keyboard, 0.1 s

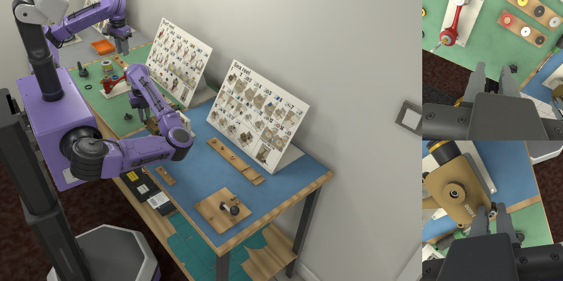R -270 928 1169, -1 100 0, -93 -1 -38, 15. L -387 786 1460, 0 100 0, 82 0 -57, 24. Base. Camera 1043, 0 67 74, 100 0 0

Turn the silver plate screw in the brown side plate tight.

-
